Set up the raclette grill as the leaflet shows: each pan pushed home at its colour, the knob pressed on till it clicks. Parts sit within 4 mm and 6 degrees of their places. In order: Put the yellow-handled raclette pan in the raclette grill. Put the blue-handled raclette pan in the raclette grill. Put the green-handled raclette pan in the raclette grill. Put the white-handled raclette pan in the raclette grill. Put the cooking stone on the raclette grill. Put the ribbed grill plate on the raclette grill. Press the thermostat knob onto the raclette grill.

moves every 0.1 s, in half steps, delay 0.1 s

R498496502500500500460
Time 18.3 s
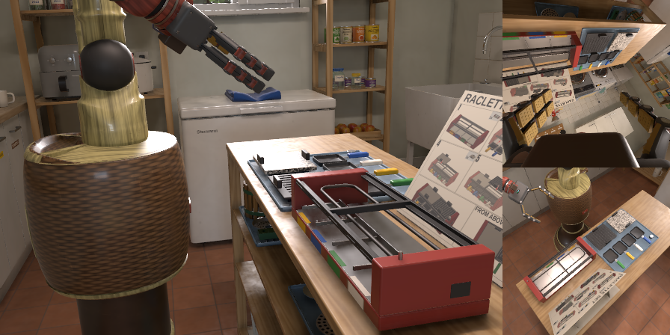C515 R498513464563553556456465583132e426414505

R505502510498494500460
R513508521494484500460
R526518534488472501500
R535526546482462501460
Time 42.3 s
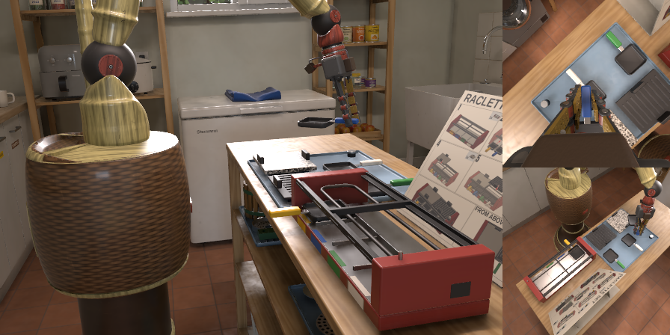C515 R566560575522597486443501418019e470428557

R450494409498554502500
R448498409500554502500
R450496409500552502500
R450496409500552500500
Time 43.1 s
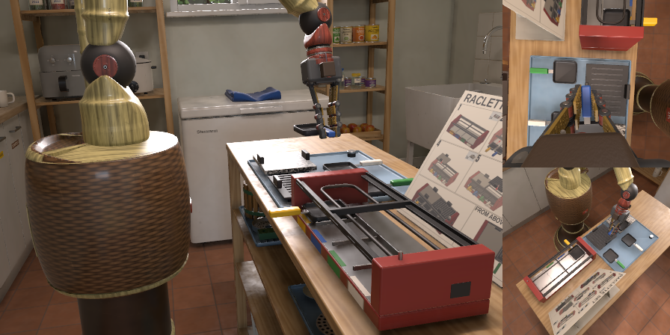C515 R546560540507597476403501476019e462424546

R450496411500552500500
R448496411498554500500
R450494411498554500500
R450496411500552500500
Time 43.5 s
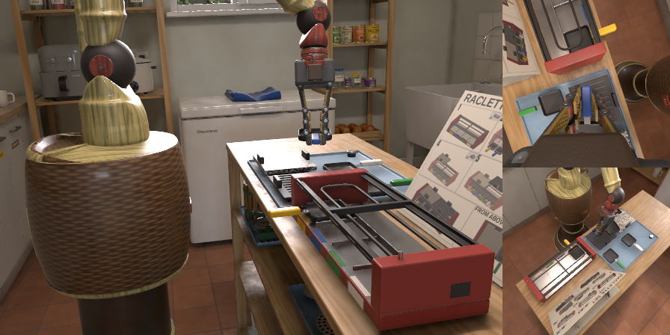C515 R536560522498597475401501515019e459422539

R450496413500552502500
R448496413498552502500
R450494413498552500500
R450494413498552500500
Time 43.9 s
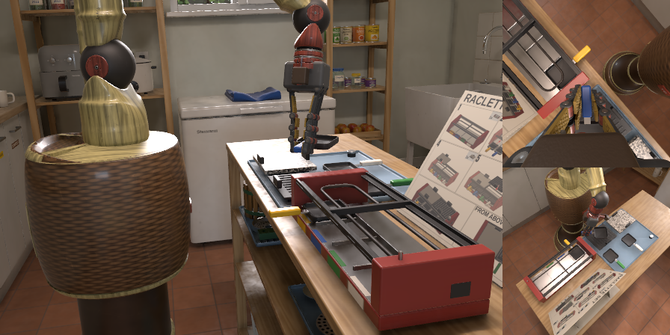C515 R524560501487597479416501554019e456422530

R450494413498552500500
R450496413498552500500
R450496413498552500500
R450496413498552500500
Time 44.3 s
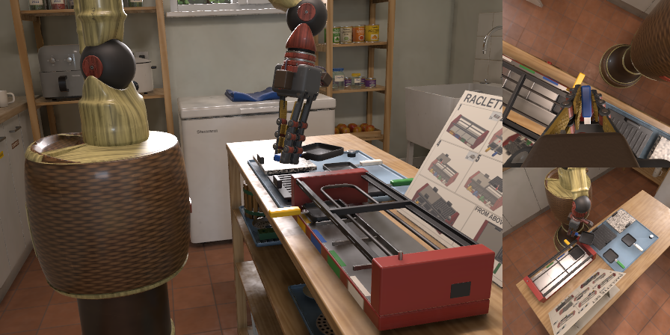C515 R514559483480597485443501582019e455422521

R452496417498550500500
R462494434498540500500
R473494454498528500500
R482494471498518500500
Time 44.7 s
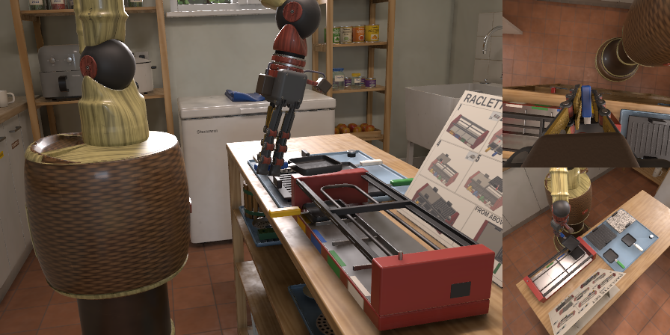C515 R505559467476597492472501596019e454423514

R487496481498514500500
R491496491
R496496496
R498496500
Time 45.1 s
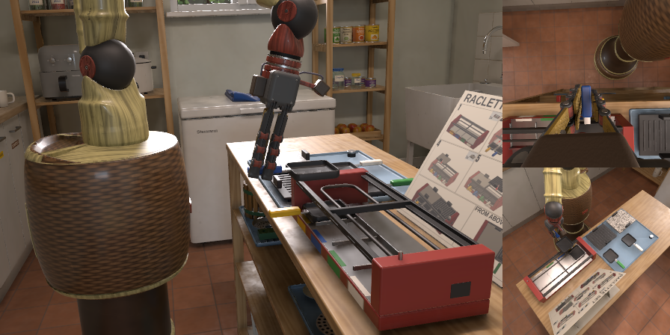C515 R503559463475597494480501598019e454424512

hold
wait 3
R496496504
R496496506
hold
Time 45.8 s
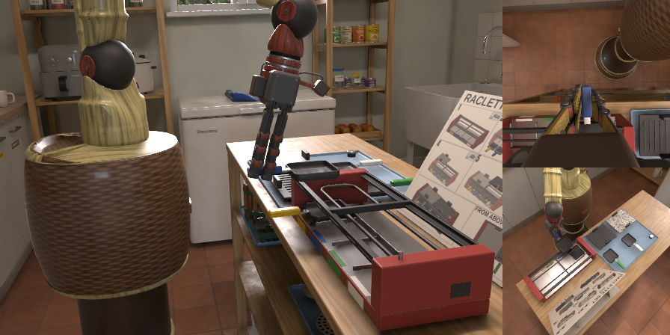C515 R503559463475597493480502598019e454424512

hold
hold
R472500476
R447508449502500498500
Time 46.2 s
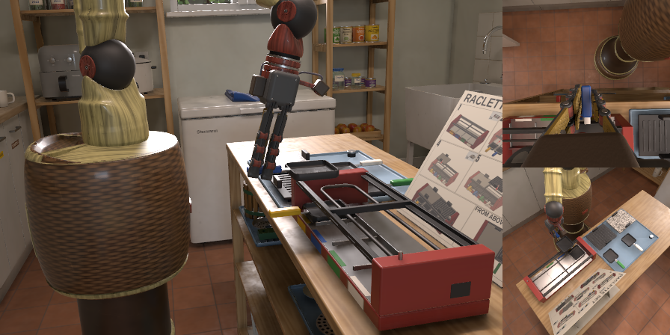C515 R502559463475597493480502598019e453424512

R431526434
R437546434
R463576456
R495592480
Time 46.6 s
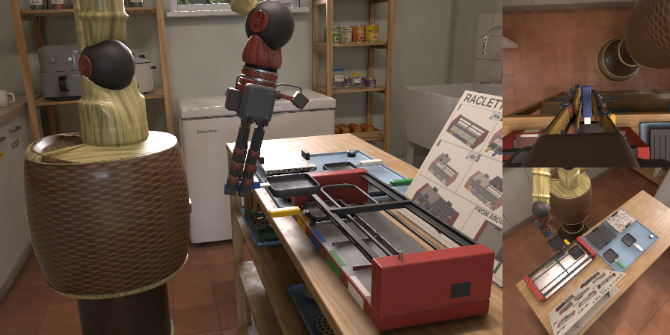C515 R490567450476597495480500598019e453428503

R532576502
R559546514
R579520519
R582510521
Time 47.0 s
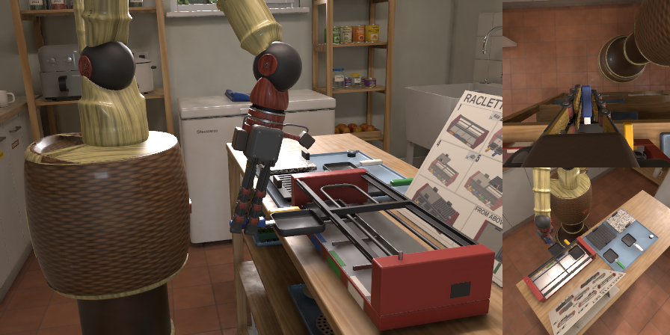C515 R498581450475597494480501598019e464436499

R575504519502500496500
R559502516
R537500510
R518498507
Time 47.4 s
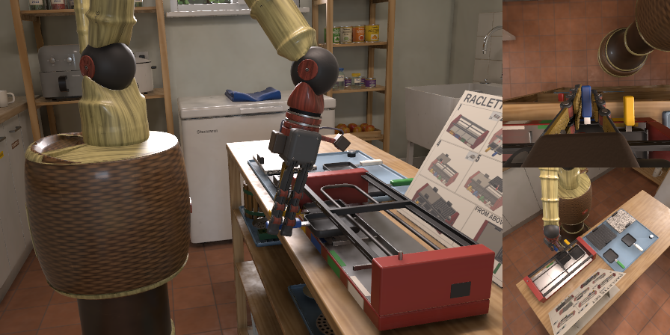C515 R513583453476597495480500598019e471440499

R506498504
hold
hold
hold
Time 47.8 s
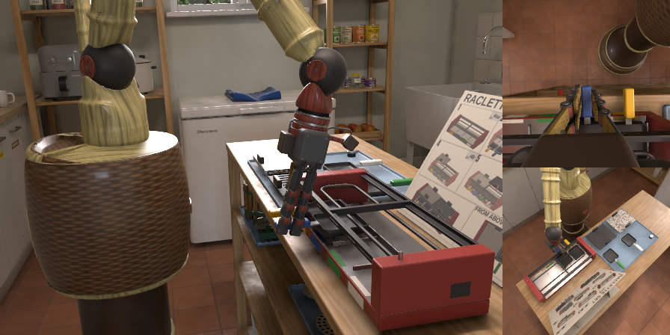C515 R515583453476597495480500598019e471440499

hold
R512500503498500500500
R522504505
R518504505
R506502504
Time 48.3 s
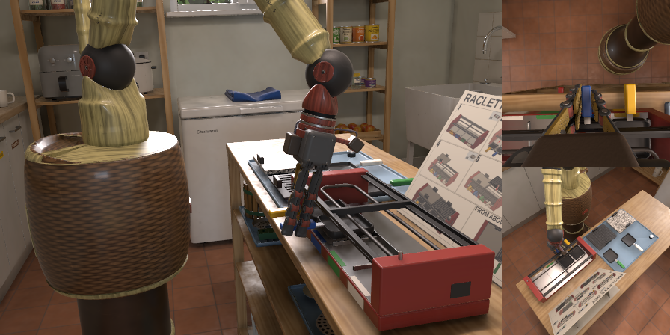C515 R517585454475597494480501598019e473442499

hold
R504498502
hold
hold
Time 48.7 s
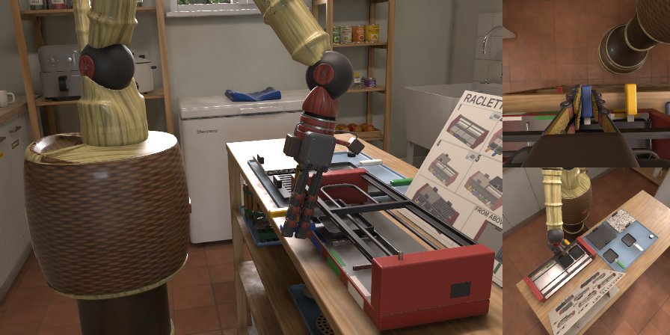C515 R517585454476597494480501598019e474442499

hold
R504494504
R504492504
hold
R506496504500500498500
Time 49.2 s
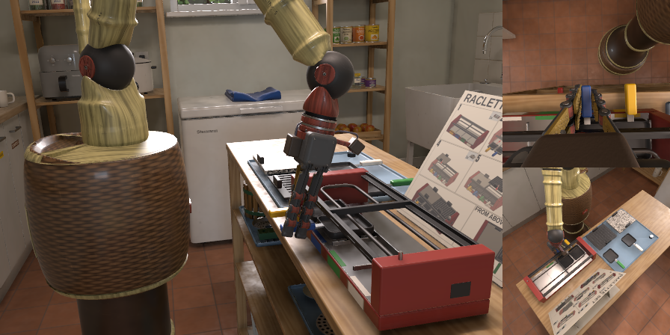C515 R517585454475597494480501598019e474442499

R506498504
hold
hold
hold
hold
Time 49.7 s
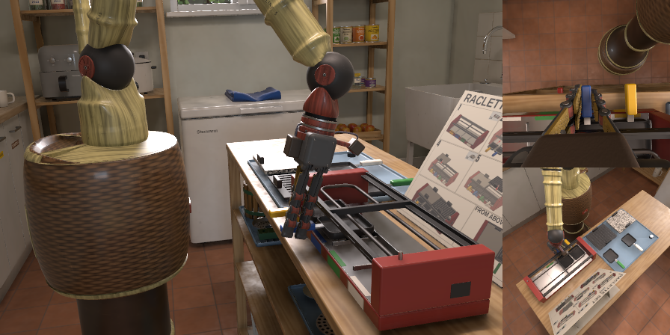C515 R517585454475597494480501598019e474443499

R506492502
hold
hold
R506496504
hold
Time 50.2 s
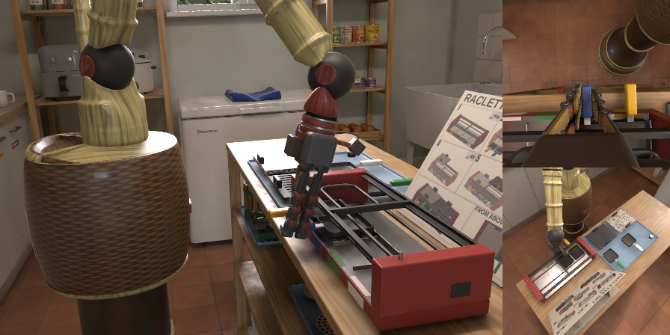C515 R517585454474596494480501598019e474443499

hold
hold
hold
R506496502
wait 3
R506492502
R504490502
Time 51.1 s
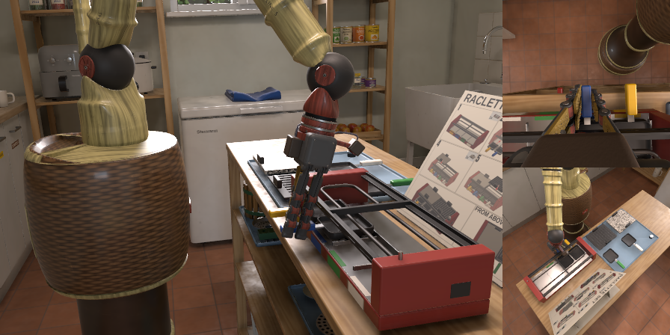C515 R517585454475597494480501598019e474443499

hold
R506494502
R506496502
hold
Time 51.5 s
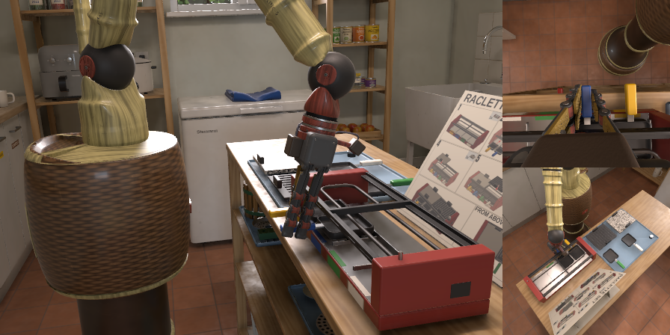C515 R517585454475597494480501598019e474443499

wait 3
R504492502
R504490502
R504492502
R504494502
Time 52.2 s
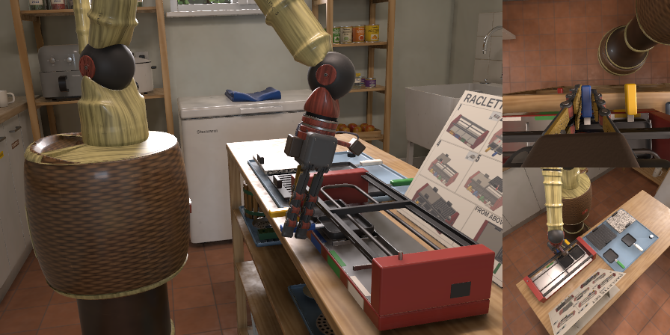C515 R517585454474596494480501598019e474443499

R504496502
hold
hold
hold
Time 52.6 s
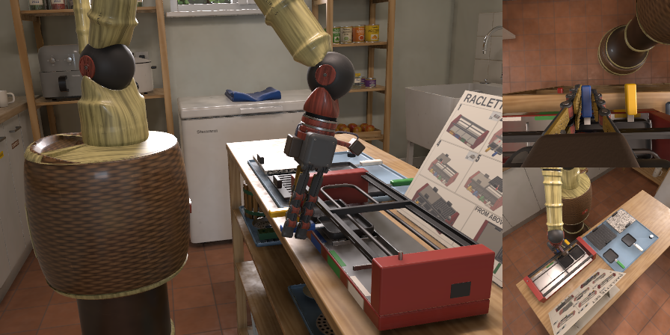C515 R517585454475597494480501598019e474443499

hold
R506492502
R504490502
R504492502
R504496502
hold
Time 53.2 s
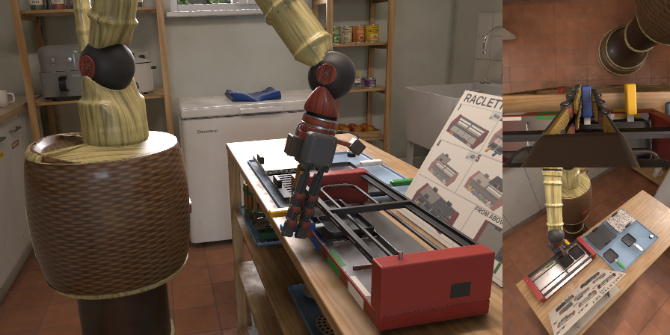C515 R517585454475597494480501598019e474443499

hold
R506496502
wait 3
R506492502
R504490502
R504492502
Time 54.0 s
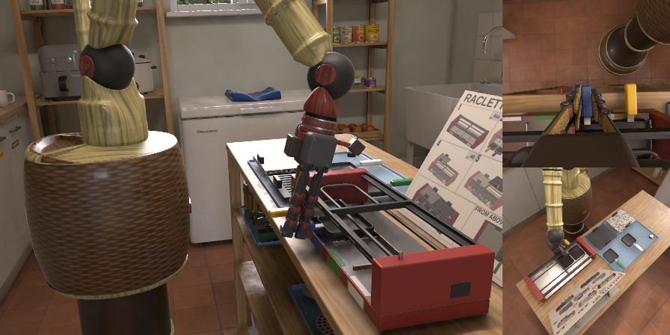C515 R517585454474597494480501598019e474443499

R504496502
hold
R506496502
hold
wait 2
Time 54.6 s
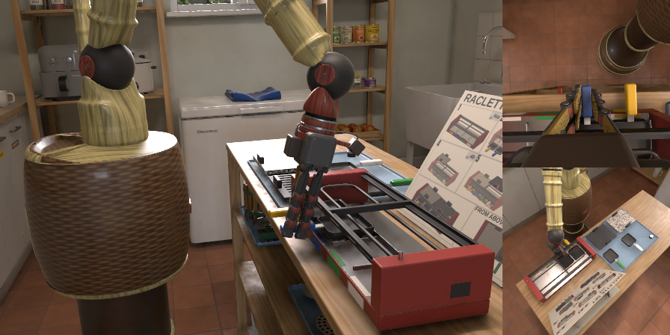C515 R517585454475597494480501598019e474443499

hold
R508494503
R510494503
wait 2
R510494503
hold
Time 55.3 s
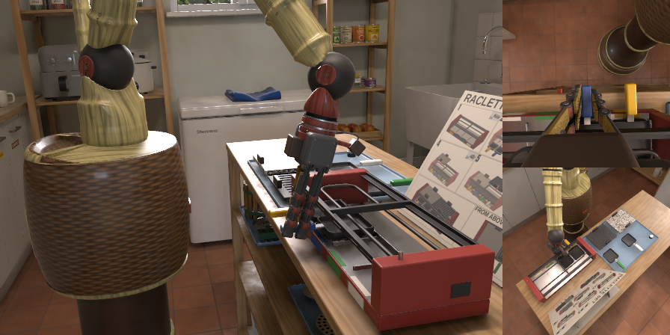C515 R517585454475597494480501598019e475443499

hold
hold
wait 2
R502496502498500498500
R498500500498500500500
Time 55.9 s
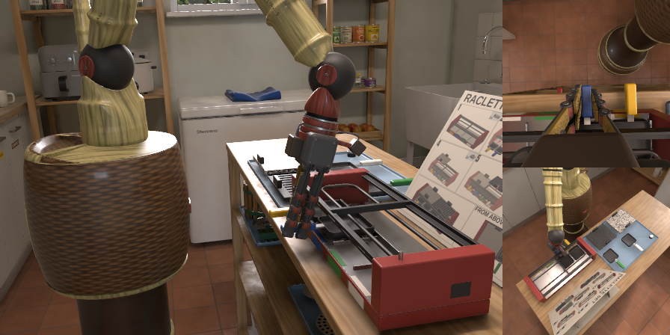C515 R517585454474597494480501598019e475443499

R498502500
R498502500
R498500500
R500498502
